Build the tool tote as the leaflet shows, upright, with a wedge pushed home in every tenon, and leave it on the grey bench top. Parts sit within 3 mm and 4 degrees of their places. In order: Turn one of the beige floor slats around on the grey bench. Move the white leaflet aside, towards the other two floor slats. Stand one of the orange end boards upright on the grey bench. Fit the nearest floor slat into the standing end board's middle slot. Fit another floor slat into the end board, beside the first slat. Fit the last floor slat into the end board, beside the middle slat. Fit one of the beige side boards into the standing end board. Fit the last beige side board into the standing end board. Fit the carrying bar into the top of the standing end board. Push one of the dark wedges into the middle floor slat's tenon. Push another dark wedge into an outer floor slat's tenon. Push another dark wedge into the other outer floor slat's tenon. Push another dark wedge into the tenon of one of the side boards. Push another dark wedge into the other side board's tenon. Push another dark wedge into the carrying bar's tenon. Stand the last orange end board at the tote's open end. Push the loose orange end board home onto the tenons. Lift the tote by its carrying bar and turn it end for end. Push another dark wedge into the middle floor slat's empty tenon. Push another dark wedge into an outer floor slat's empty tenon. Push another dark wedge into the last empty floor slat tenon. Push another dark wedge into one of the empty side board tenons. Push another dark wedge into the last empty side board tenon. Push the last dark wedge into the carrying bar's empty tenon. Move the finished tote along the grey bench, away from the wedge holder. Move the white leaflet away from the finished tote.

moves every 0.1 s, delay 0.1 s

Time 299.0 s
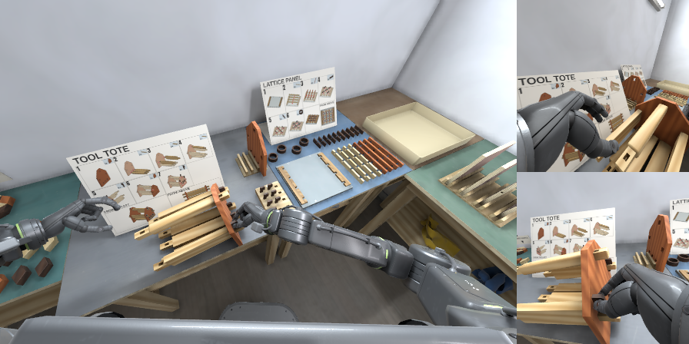C550 R485626310431570482477503597000t511533604i513547606m505536560r492534553l482533548e592604272 L408606304574566513503515401039t513487604i520435606m505435605r492466555l482467550e378547211

Rr500500498
R500500498502501498500i507469481m500500497r500500498l501500498
Rr500500498
R500500498502500498500m500500497r500500498l500500498
R500500497
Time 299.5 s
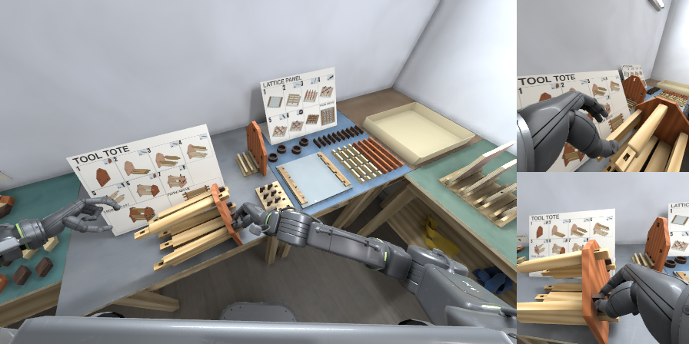C550 R485626310432572484478501598000t511534604i514547605m506537556r492534550l483533546e592604272 L408606304574566513503515401039t513487604i520435606m505435605r492466555l482467550e378547211

R500500497502500498500m500500498r500501498l500501498
R500501497
R500504498
R501507498m500501499r499501499l500501499
R501511499e501500497
